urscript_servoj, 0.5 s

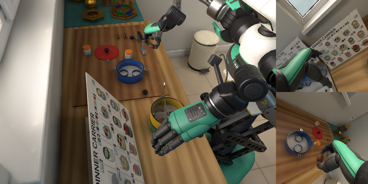R joints 119 59 -96 129 71 -114 103, 428 -249 173, -12 -13 -98, 71 -70 1, 18, tips 14 24 124, 15 69 125, 6 45 65, -11 42 57, -22 41 52. L joints 95 70 -47 106 78 -97 30, 505 334 315, 0 0 -100, -100 0 0, 96, tips 15 12 123, 21 -106 124, 4 -106 125, -13 -107 122, -28 -104 102. Torso joints 203. Base. Camera 669 597 802, -14 -66 -74, -98 18 2
servoj([2.0706, 1.0378, -1.6736, 2.2584, 1.2369, -1.9883, 1.8013]) # right
rq_move(208) # right
set_thumb([0.014, 0.024, 0.124]) # right
set_index([0.015, 0.069, 0.125]) # right
set_middle([0.006, 0.045, 0.065]) # right
set_ring([-0.011, 0.042, 0.057]) # right
set_little([-0.022, 0.041, 0.052]) # right
servoj([1.6586, 1.2191, -0.8132, 1.8505, 1.3605, -1.6873, 0.5271]) # left
rq_move(0) # left
set_thumb([0.015, 0.012, 0.123]) # left
set_index([0.021, -0.106, 0.124]) # left
set_middle([0.004, -0.106, 0.125]) # left
set_ring([-0.013, -0.107, 0.122]) # left
set_little([-0.028, -0.104, 0.102]) # left
set_torso([0.203])
set_base([0.000, 0.000, 0.0000])

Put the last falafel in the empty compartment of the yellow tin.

servoj([2.3717, 0.6124, -1.8533, 2.1691, 1.5628, -1.8183, 2.1685]) # right
rq_move(248) # right
set_thumb([0.015, 0.032, 0.123]) # right
set_index([0.016, 0.063, 0.125]) # right
set_middle([0.007, 0.045, 0.064]) # right
set_ring([-0.011, 0.043, 0.057]) # right
set_little([-0.021, 0.041, 0.052]) # right
servoj([1.6606, 1.2230, -0.8207, 1.8516, 1.3633, -1.6811, 0.5278]) # left
set_torso([0.204])
set_base([0.000, 0.000, -0.0001])
